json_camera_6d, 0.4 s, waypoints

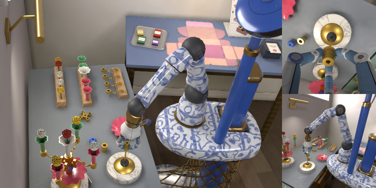R -63 227 1672, -18 69 70, 4 72 -70, 27, tips 0 -22 147, 19 11 146, -18 10 147. Base. Camera 1489, 10 -73 -68
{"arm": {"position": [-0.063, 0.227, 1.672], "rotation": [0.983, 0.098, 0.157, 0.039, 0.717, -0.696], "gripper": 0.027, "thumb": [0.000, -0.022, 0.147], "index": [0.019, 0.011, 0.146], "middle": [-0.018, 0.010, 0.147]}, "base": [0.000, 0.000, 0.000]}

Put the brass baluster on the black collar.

{"arm": {"position": [-0.065, 0.257, 1.699], "rotation": [0.904, 0.256, 0.342, -0.008, 0.810, -0.586], "gripper": 0.012, "thumb": [0.000, -0.018, 0.145], "index": [0.015, 0.008, 0.145], "middle": [-0.013, 0.006, 0.145]}, "base": [0.000, 0.000, 0.000]}
